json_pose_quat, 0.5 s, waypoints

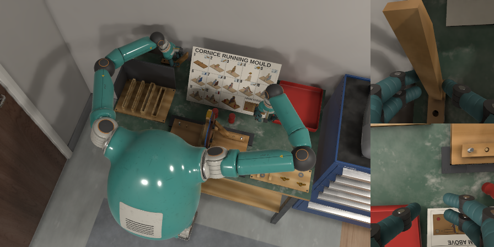R 397 -393 152, 0 0 -100, -2 100 0, 28, tips 0 -23 145, 12 22 147, -12 22 147. L 676 109 50, 23 -34 -91, -97 -1 -24, 25, tips 0 21 144, 12 -21 146, -12 -21 146. Base. Camera -443 -307 1718, 41 15 -90, 28 -96 -3
{"right": {"position": [0.397, -0.393, 0.152], "rotation": [0.001, -0.008, 1.000, 0.000], "gripper": 0.028, "thumb": [0.000, -0.023, 0.145], "index": [0.012, 0.022, 0.147], "middle": [-0.012, 0.022, 0.147]}, "left": {"position": [0.676, 0.109, 0.050], "rotation": [0.039, 0.679, -0.703, 0.206], "gripper": 0.025, "thumb": [0.000, 0.021, 0.144], "index": [0.012, -0.021, 0.146], "middle": [-0.012, -0.021, 0.146]}, "base": [0.000, 0.000, 0.000]}

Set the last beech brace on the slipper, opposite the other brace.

{"left": {"position": [0.676, 0.107, 0.043], "rotation": [0.038, 0.679, -0.703, 0.207], "gripper": 0.022, "thumb": [0.000, 0.019, 0.145], "index": [0.012, -0.019, 0.146], "middle": [-0.012, -0.018, 0.146]}}
